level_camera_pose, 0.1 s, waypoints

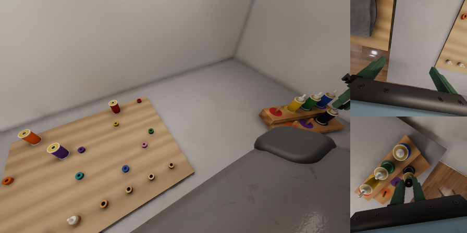R 561 311 312, 0 100 -1, 94 0 -33, 19. L -545 239 -147, 0 100 0, 87 0 50, 110. Base. Head -30 50. Camera 420, 0 77 64, 100 0 0
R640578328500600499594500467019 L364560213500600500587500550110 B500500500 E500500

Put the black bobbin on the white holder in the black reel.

R640579328500600499594500467000 E504499
